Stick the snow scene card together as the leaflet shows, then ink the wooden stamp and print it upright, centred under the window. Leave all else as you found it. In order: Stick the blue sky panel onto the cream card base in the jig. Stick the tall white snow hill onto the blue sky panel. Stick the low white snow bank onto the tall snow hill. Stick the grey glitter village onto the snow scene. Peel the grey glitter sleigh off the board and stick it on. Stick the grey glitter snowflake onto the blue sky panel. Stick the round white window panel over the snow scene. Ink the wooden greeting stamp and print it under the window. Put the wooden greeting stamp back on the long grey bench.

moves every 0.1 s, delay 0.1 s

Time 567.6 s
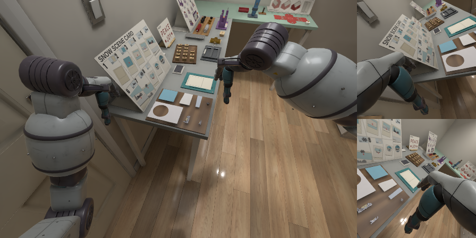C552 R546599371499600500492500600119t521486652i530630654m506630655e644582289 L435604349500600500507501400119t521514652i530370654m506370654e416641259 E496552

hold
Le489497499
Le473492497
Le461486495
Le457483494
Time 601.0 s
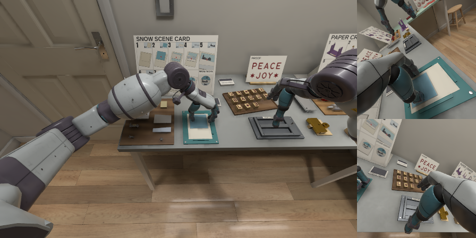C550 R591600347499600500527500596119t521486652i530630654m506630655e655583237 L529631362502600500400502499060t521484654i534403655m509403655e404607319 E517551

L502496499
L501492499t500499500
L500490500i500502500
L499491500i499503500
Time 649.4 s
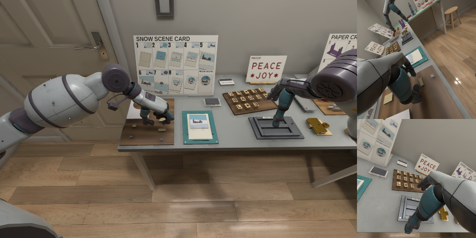C550 R591600347499600500527500596119t521486652i530630654m506630655e655583237 L478625348501600497400501494014t524466633i526417635m509446593e358588292 E517551

L469500492498500500500t500501500
L468500492i500501500
L468500493t500493498i501507498m500500498
L470501493t500498500i500499500m500500501
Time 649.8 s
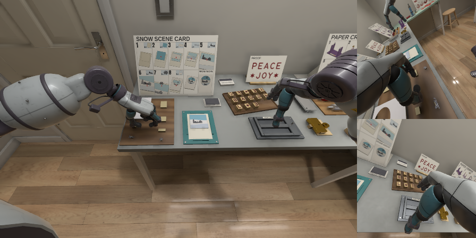C550 R591600347499600500527500596119t521486652i530630654m506630655e655583237 L463625344501600496400501494014t524467633i526420635m509446592e345574281 E517551

L473501493t500499500
L477504494499500500500i499496501
L481508496
L488512498
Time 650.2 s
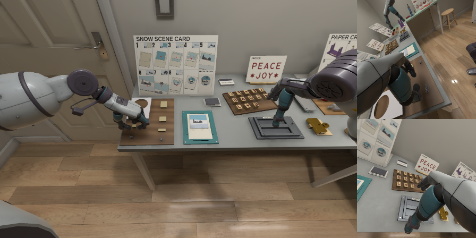C550 R591600347499600500527500596119t521486652i530630654m506630655e655583237 L453626342501600495400501494013t524465633i526418635m509446593e339561276 E517551

L493513499
L498511499
L499509499
hold
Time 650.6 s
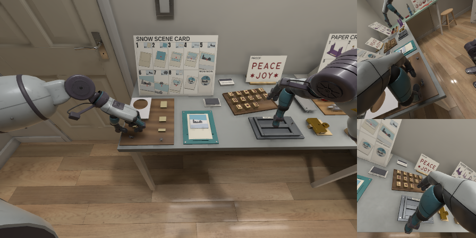C550 R591600347499600500527500596119t521486652i530630654m506630655e655583237 L451630341501600495400501494013t524465633i526418635m509446593e338561275 E517551

L500502500
hold
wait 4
L500500496
L500501492
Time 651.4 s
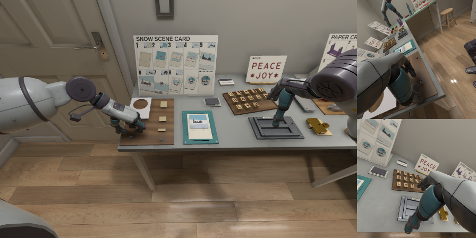C550 R591600347499600500527500596119t521486652i530630654m506630655e655583237 L451631341501600495400501494013t524465633i526418635m509446593e338561275 E517551

L500503491
L500505492
L500506495
L500505498
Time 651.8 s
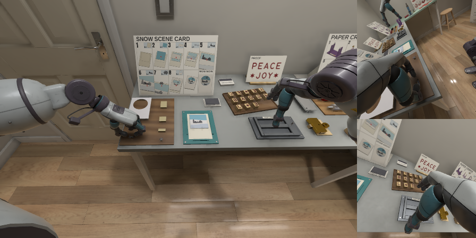C550 R591600347499600500527500596119t521486652i530630654m506630655e655583237 L451633338501600495400501494013t524465633i526418635m509446593e337558274 E517551

L500503500
L500502500
hold
hold
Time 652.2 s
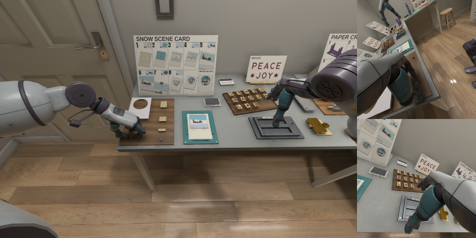C550 R591600347499600500527500596119t521486652i530630654m506630655e655583237 L451634337501600495400501494013t524465633i526418635m509446593e338559274 E517551

hold
Lt500497500i500503500
Lt500495500i501505500
hold
Li501505500
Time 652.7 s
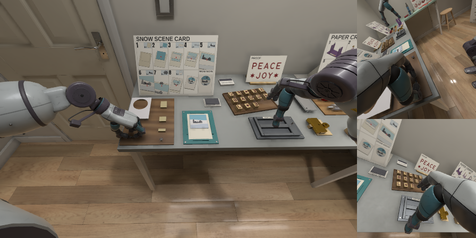C550 R591600347499600500527500596119t521486652i530630654m506630655e655583237 L451634337501600495400501494007t524461633i527423635m509446593e338559274 E517551

hold
Lt500499500
Lt500498500
Lt500497500
Lt500500499i500502499m500500499
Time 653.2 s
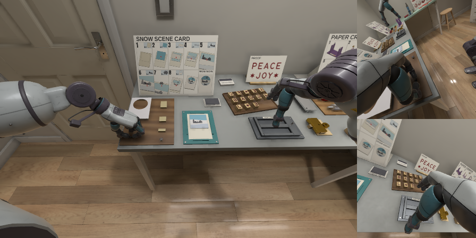C550 R591600347499600500527500596119t521486652i530630654m506630655e655583237 L451634337501600495400501494003t524459633i527426635m509446593e338559274 E517551

Lt500499500i499500500m499500500
Li500501500
Lt500498500i500501500m500500497
Lt500499500i500500501m501500500
Lm500500501
Li500499500m500500502
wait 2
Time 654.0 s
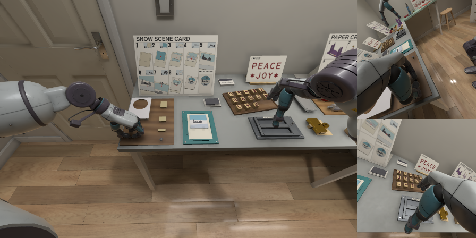C550 R591600347499600500527500596119t521486652i530630654m506630655e655583237 L451634337501600495400501494001t524457633i527426635m509446593e338559274 E517551

L500499500
Lt500502500i500498500
Lt500506500i499494500
Lt500508500i499492500
hold
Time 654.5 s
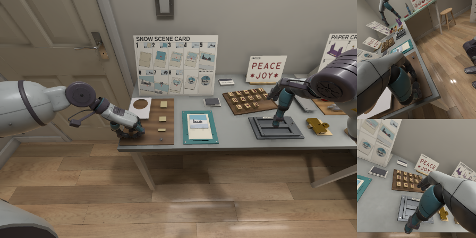C550 R591600347499600500527500596119t521486652i530630654m506630655e655583237 L451634337501600495400501494006t524461633i526422635m509446593e338558274 E517551

hold
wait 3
L500501500
hold
L500501500t500499500i500502500
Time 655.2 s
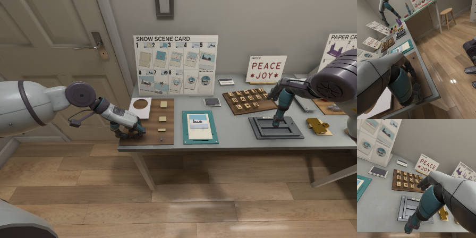C550 R591600347499600500527500596119t521486652i530630654m506630655e655583237 L451634337501600495400501494013t524465633i526418635m509446593e338559274 E517551

Lt500495500i501505500
hold
Li501505500
Li500504500
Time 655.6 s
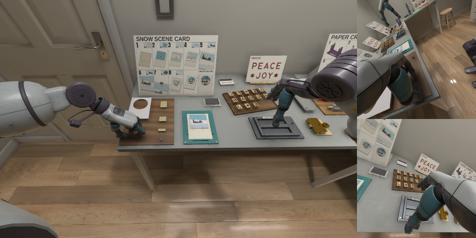C550 R591600347499600500527500596119t521486652i530630654m506630655e655583237 L451634337501600495400501494007t524461633i527423635m509446593e338559274 E517551

hold
Lt500498500
Lt500501500
Lt500499499i500502499m500500498
Lt500499500i500501500m500499500
Lt500499500m500500501
Lt500498500i500501500m500500499
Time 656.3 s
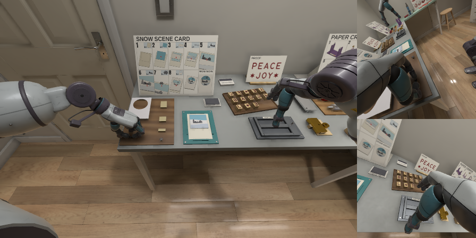C550 R591600347499600500527500596119t521486652i530630654m506630655e655583237 L451634337501600495400501494003t524459633i527427635m509445592e338559274 E517551

Lt500500501i500499500m500500501
Lt500498500
Lm500500501
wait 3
L500501500
hold
hold
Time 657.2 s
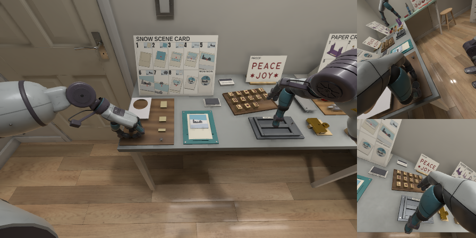C550 R591600347499600500527500596119t521486652i530630654m506630655e655583237 L451634337501600495400501494001t525457633i527426635m509446593e338559274 E517551

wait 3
L500501500
hold
L500500500
hold
hold
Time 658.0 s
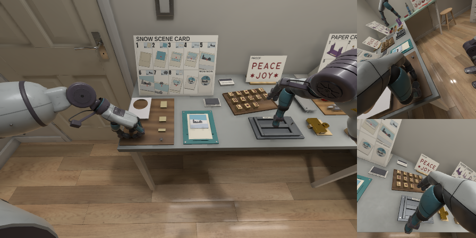C550 R591600347499600500527500596119t521486652i530630654m506630655e655583237 L451634337501600495400501494001t525457633i527426635m509446593e338559274 E517551

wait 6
L500501500
hold
hold
L500500500i500500501
Lt500501501
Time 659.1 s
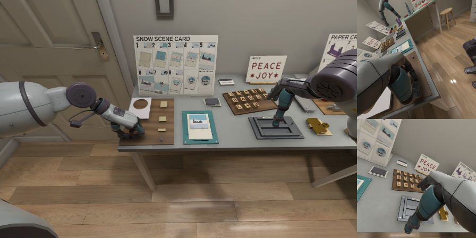C550 R591600347499600500527500596119t521486652i530630654m506630655e655583237 L451635337501600495400501494001t525457633i527426635m509446593e338559274 E517551

hold
hold
hold
Lt499500500
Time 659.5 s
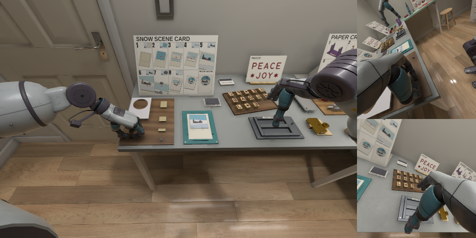C550 R591600347499600500527500596119t521486652i530630654m506630655e655583237 L451634337501600495400501494001t524457633i527426636m509446593e338559274 E517551

L500500500
L500499500
Lt500504501i499496500
L500499500t500507500i498493499
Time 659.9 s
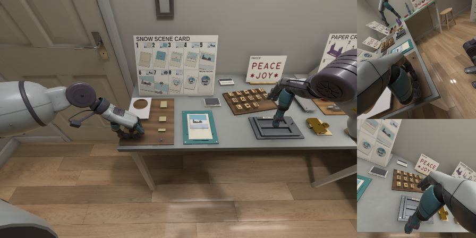C550 R591600347499600500527500596119t521486652i530630654m506630655e655583237 L451634337501600495400501494002t524458633i527425636m509446593e338559274 E517551

Lt500508500i499493499
Lt500505500
Li500498500
hold
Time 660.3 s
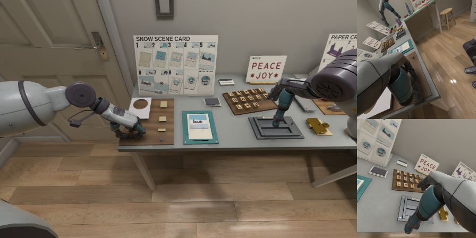C550 R591600347499600500527500596119t521486652i530630654m506630655e655583237 L451634337501600495400501494013t524465633i526418635m509446593e338559274 E517551

hold
L500502500
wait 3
Lt500496500i500503501
Lt500495500i500504501
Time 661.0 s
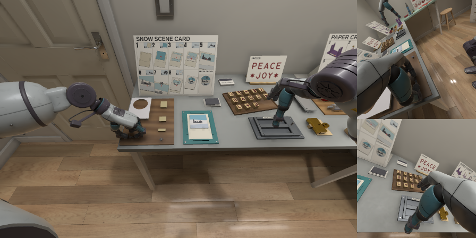C550 R591600347499600500527500596119t521486652i530630654m506630655e655583237 L451635337501600495400501494013t524465633i526418635m509446593e338559274 E517551

Li500505500
Lt501502500i501506500
Lt500501499i500502499m500500499
Lm500500496
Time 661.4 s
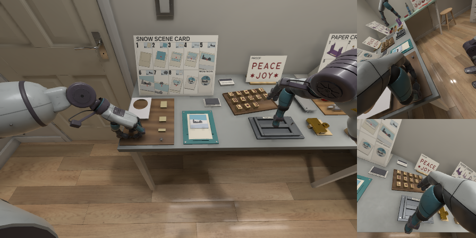C550 R591600347499600500527500596119t521486652i530630654m506630655e655583237 L451634337501600495400501494008t524463634i526422636m509446593e338559274 E517551

Lt500497499i500502499
Li500502499m500500496
Lt500499500i500501500m500500503
Lt500497500i500501500
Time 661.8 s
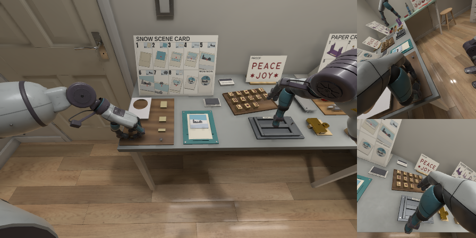C550 R591600347499600500527500596119t521486652i530630654m506630655e655583237 L451635337501600495400501494006t524461633i527425635m509445589e338559274 E517551

Lt500499500
hold
Lt500503500i499495500
L500498500t500506500i499492500
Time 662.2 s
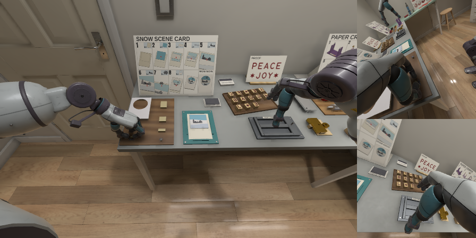C550 R591600347499600500527500596119t521486652i530630654m506630655e655583237 L451635337501600495400501494004t524460633i527426635m509446593e338559274 E517551

L500497501500499500500
L500497504500497500500
L500499506500494500500
L500500508500493500500
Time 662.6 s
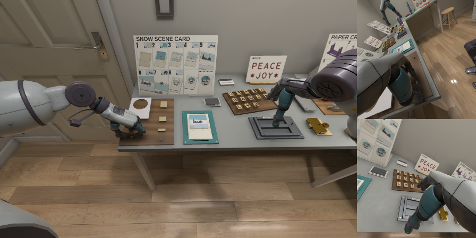C550 R591600347499600500527500596119t521486652i530630654m506630655e655583237 L451634339501600495401501490014t524466633i526418635m509446593e337558274 E517551

L500500507500494500500
L500500504
hold
L500500500500499500500
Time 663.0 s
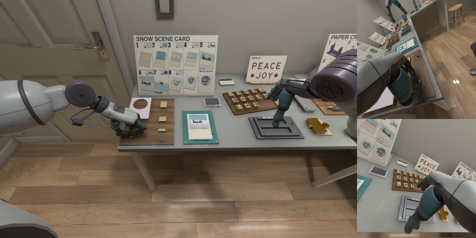C550 R591600347499600500527500596119t521486652i530630654m506630655e655583237 L451634341502600495401501484014t524466633i526418635m509446593e337558274 E517551

hold
hold
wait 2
L500501497
L500502493499499499500
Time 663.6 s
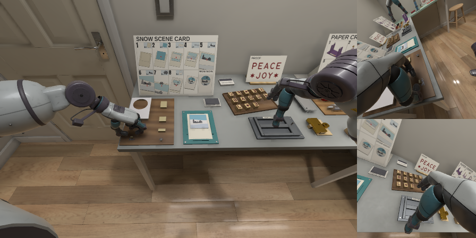C550 R591600347499600500527500596119t521486652i530630654m506630655e655583237 L451634340502600495401501484014t524466633i526418635m509446593e337558273 E517551

L500502491499498499500
L499502491499498499500
L500502492
L500503493499499500500
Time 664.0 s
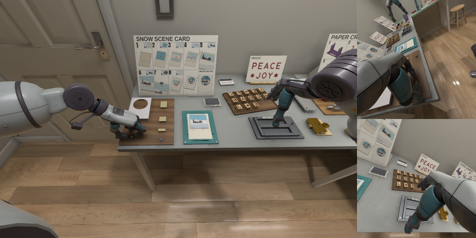C550 R591600347499600500527500596119t521486652i530630654m506630655e655583237 L451634337503600494402502481014t524466633i526418635m509446593e336553273 E517551

L500504496499499500500
L500504498
hold
hold
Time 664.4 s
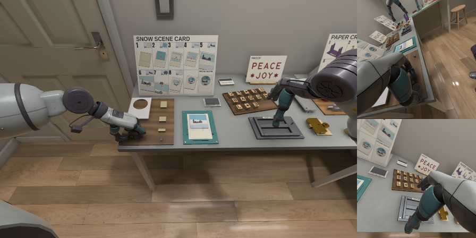C550 R591600347499600500527500596119t521486652i530630654m506630655e655583237 L451636335503600493402502480014t524466633i526418635m509446593e336553272 E517551

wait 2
L500502500
hold
L500502500
hold
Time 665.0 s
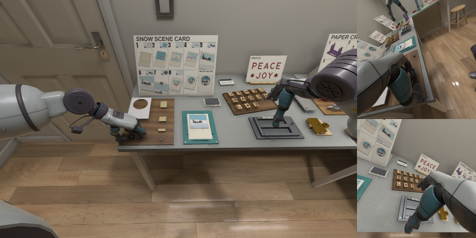C550 R591600347499600500527500596119t521486652i530630654m506630655e655583237 L451636335503600493402502481014t524466633i526418635m509446593e336553272 E517551

L500501500
L500501500
L500502500
hold
hold
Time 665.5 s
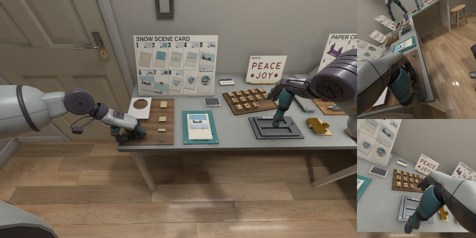C550 R591600347499600500527500596119t521486652i530630654m506630655e655583237 L451637335503600493402502481014t524466633i526418635m509445593e336554272 E517551

L500501500
hold
hold
L500500500t500500501
Li500500501
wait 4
Lt500497500i500504500
Lt500495500i501505500
Li501505500
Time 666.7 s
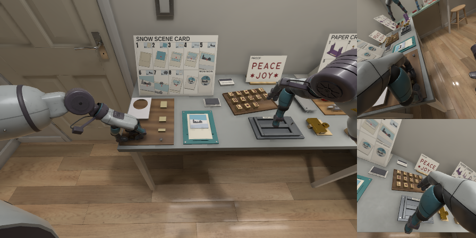C550 R591600347499600500527500596119t521486652i530630654m506630655e655583237 L451637335503600493402502480012t524465633i526420636m509446593e336554272 E517551

Li501505500
Lt500503500i500501500
Lt500501499i500502499m500500498
Lm500500496
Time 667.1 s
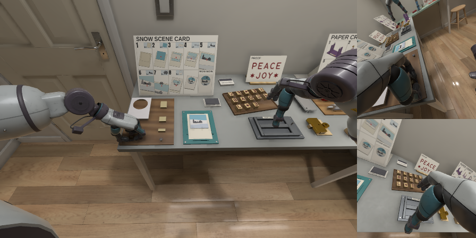C550 R591600347499600500527500596119t521486652i530630654m506630655e655583237 L451637335503600493402502480009t524464633i526423636m509445592e336554272 E517551

Lt500499499i500503499
Lm500500496
Lt500498500m500500497
Lm500500497
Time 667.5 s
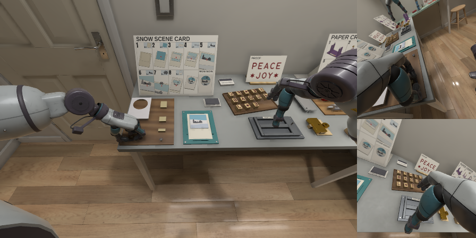C550 R591600347499600500527500596119t521486652i530630654m506630655e655583237 L451637335503600493402502481009t524464633i526423635m509445587e336554272 E517551

hold
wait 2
L499500500
L499499500
L500498500
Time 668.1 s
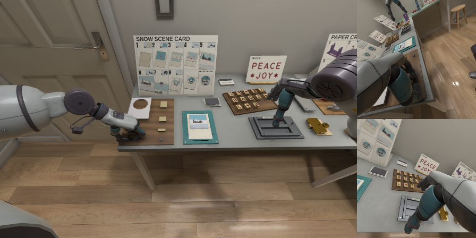C550 R591600347499600500527500596119t521486652i530630654m506630655e655583237 L451637335503600493402502481009t524464633i526423635m509445586e336553272 E517551

L500497500
L500496500
L500495501
L501493501
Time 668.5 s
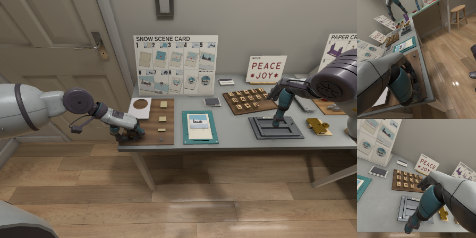C550 R591600347499600500527500596119t521486652i530630654m506630655e655583237 L451635335503600493402502481009t524464633i526424635m509445586e336552272 E517551

L505489501
L511486502500501500500
L524488505500502500500
L535492508499502500500
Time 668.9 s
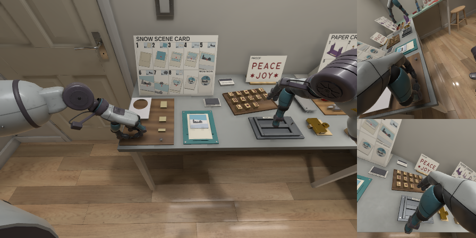C550 R591600347499600500527500596119t521486652i530630654m506630655e655583237 L454631336503600493402502481009t524464634i526424635m509445586e336554273 E517551

L547496511499503500500
L553497513500504500500t500498500i500502500
L555498512500504500500t500499500i500500501m500500507
L537499508t500496500
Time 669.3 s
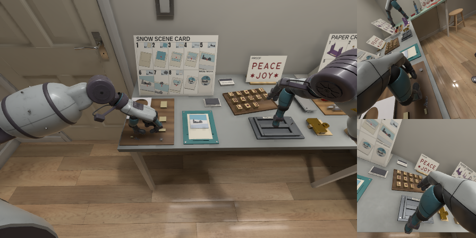C550 R592600347499600500527500596119t521486652i530630654m506630655e655583237 L472629341503600492401502486005t524461633i527426635m509445586e348581281 E517551

L515500503501501500500t500498500i500501500
Lt500500501i500501500
Lt500498500
Lt500499500i500499500
